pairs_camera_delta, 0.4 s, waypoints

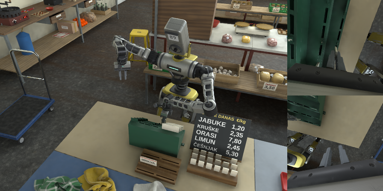R -149 -128 1633, 0 81 59, -99 9 -12, 24. L 149 186 1693, -11 77 62, 36 -55 75, 5. Base. Camera 1235, 0 -81 -59

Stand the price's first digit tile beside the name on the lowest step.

R: position x=+0 y=+0 z=+0 | L: position x=+0 y=+13 z=+9 rotation rx=-0.2 ry=-0.3 rz=+0.4 grip=-5 | base forward=+0 left=+0 turn_left=+0.0
